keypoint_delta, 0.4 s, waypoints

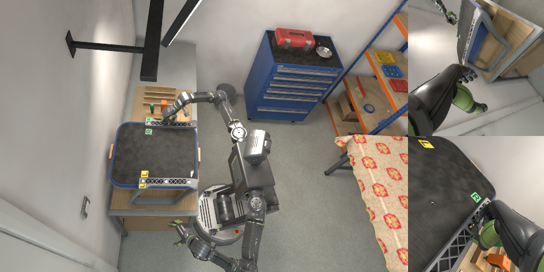R -45 1418 971, 0 100 -4, -95 -1 -30, 0, tips 17 34 107, 19 55 108, 7 44 68, -10 42 60, -21 40 55. L 39 1381 266, -58 81 -9, 14 -1 -99, 73, tips 15 -3 125, 21 -91 126, 4 -91 125, -13 -91 122, -27 -92 108. Base. Camera 2486, 11 84 53, 99 -13 0

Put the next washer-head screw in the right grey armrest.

R500512498t501502498i500497499m500500500r500500500l500500500 L500500499499501506500499497t500501500i500500500m500500500r500501500l500500500 B500500501
